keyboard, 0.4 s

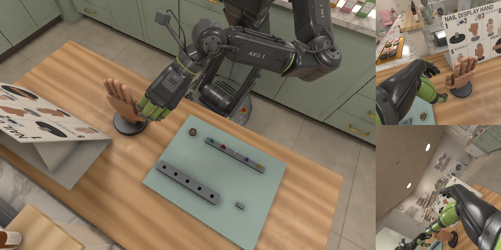R -350 302 731, 45 -17 -88, -89 -5 -45, 96, tips 15 -12 123, 21 106 124, 4 106 125, -13 107 122, -28 104 102. L -93 471 337, -39 89 23, 50 0 86, 62, tips 15 -9 125, 21 -84 126, 4 -87 125, -13 -87 122, -27 -83 109. Base. Camera 643, 1 87 48, 100 -1 0

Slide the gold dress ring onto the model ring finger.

R> d1 L> d69 f52 s10 k5 e11 l6 x11 thumb 0 1 0 index 0 4 0 middle 0 2 0 ring 0 4 0 little 0 1 1
